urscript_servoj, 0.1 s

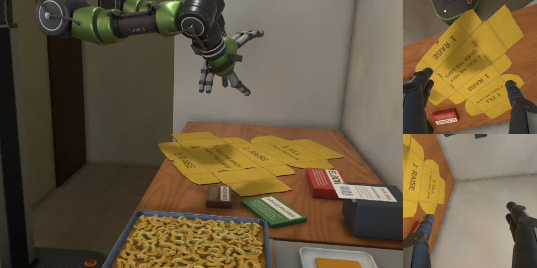R joints 19 22 76 37 -84 -70, 705 -224 313, 61 77 -18, 11 14 98, 126, tips 0 -75 146, 12 74 147, -12 74 147. L joints -30 33 61 -40 -98 -88, 615 -4 218, -1 -1 -100, 40 92 -1, 126, tips 0 75 145, 12 -74 147, -12 -74 147. Torso joints 783. Base. Camera 637 -1314 419, -4 96 -26, 100 6 3
servoj([0.3288, 0.3888, 1.3224, 0.6536, -1.4644, -1.2249]) # right
rq_move(0) # right
set_thumb([0.000, -0.075, 0.146]) # right
set_index([0.012, 0.074, 0.147]) # right
set_middle([-0.012, 0.074, 0.147]) # right
servoj([-0.5193, 0.5829, 1.0713, -0.6901, -1.7042, -1.5377]) # left
rq_move(0) # left
set_thumb([0.000, 0.075, 0.145]) # left
set_index([0.012, -0.074, 0.147]) # left
set_middle([-0.012, -0.074, 0.147]) # left
set_torso([0.783])
set_base([0.000, 0.000, 0.0000])

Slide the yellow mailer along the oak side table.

servoj([0.3310, 0.3899, 1.3196, 0.6552, -1.4644, -1.2277]) # right
servoj([-0.5211, 0.5851, 1.0676, -0.6908, -1.7046, -1.5358]) # left
set_base([0.003, 0.027, -0.0304])
